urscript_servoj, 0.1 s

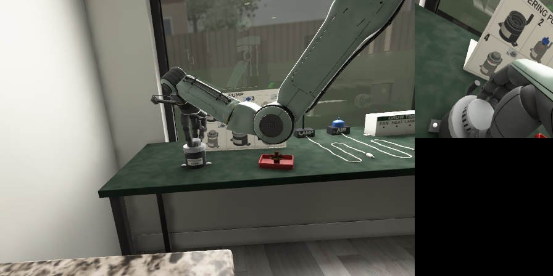R joints -8 28 90 -38 -108 66, 670 -31 888, 0 1 -100, 28 -96 -1, 46, tips 16 22 148, 31 88 150, 7 87 149, -13 51 67. Torso joints 615. Base. Camera 84 564 1104, 63 -73 -25, -77 -63 -9
servoj([-0.1481, 0.4945, 1.5723, -0.6699, -1.8882, 1.1601])
rq_move(153)
set_thumb([0.016, 0.022, 0.148])
set_index([0.031, 0.088, 0.150])
set_middle([0.007, 0.087, 0.149])
set_ring([-0.013, 0.051, 0.067])
set_torso([0.615])
set_base([0.000, 0.000, 0.0000])

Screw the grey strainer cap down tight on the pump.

servoj([-0.1487, 0.5035, 1.5577, -0.6706, -1.8853, 1.1653])
rq_move(186)
set_thumb([0.021, 0.041, 0.144])
set_index([0.030, 0.079, 0.148])
set_middle([0.007, 0.079, 0.147])
set_base([0.000, 0.000, -0.0003])
